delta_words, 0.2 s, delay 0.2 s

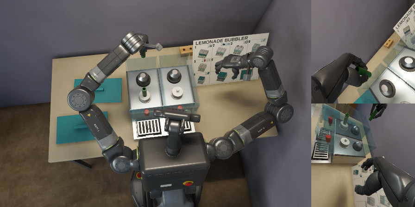R 349 1040 562, 6 100 -3, -88 7 48, 62, tips 15 8 125, 24 85 126, 7 85 125, -10 40 66, -22 39 59. L -54 983 652, -1 100 -4, -17 -4 -98, 13, tips 15 -33 124, 24 -60 126, 6 -62 125, -10 -43 56, -22 -42 51. Base. Camera 1343, 1 93 36, 100 -1 0

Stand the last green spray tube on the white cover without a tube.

R right 0 tipaway 0 open 1t500500500i500500500m500500500l500500500 L right 87 down 4 near 61 cw 4 tipright 1 close 12t503478492i497512496m500510496r500500500l500500500 B500500500
